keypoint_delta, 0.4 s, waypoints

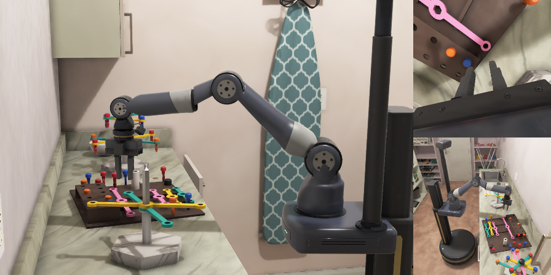R -263 475 1785, 0 100 0, 96 0 -28, 29. Base. Camera 633, 0 19 98, 100 0 0

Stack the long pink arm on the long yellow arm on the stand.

R486552585498500477500501521 B500500500
